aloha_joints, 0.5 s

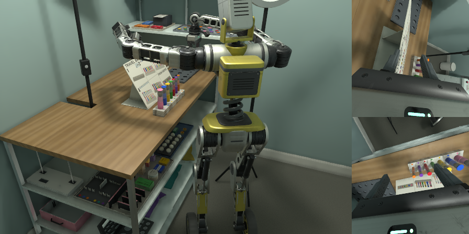R joints 102 -13 -83 60 -82 99 14, 423 135 1098, 0 0 -100, -87 49 0, 110. L joints 96 67 -86 55 128 -80 -32, 544 447 1104, 42 -58 -70, -44 -80 41, 50. Torso joints 439. Base. Camera -1232 384 1606, 87 -7 -49, -9 -100 0
[1.674, 1.172, -1.508, 0.964, 2.242, -1.394, -0.563, 0.46, 1.786, -0.234, -1.450, 1.042, -1.426, 1.733, 0.241, 1.00, 0.439, 0.000, 0.000, 0.000]

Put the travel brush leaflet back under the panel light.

[1.743, 1.135, -1.477, 0.905, 2.199, -1.480, -0.521, 0.72, 1.786, -0.234, -1.449, 1.042, -1.426, 1.733, 0.241, 1.00, 0.439, 0.000, 0.000, 0.000]
